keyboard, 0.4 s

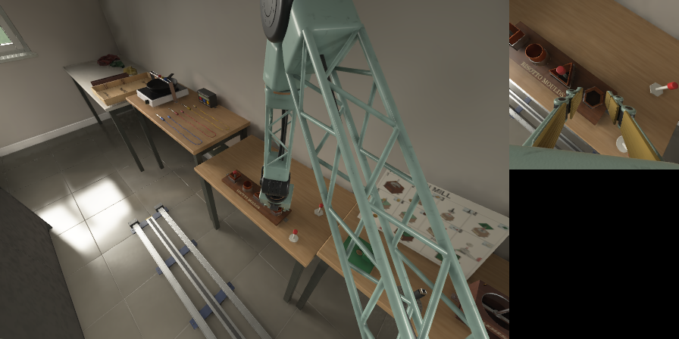R 107 821 592, 11 91 39, 97 0 -26, 61. Base. Head 14 45. Camera 889, 0 70 71, 100 0 0

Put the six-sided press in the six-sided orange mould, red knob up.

> d1 r12 w1 x1
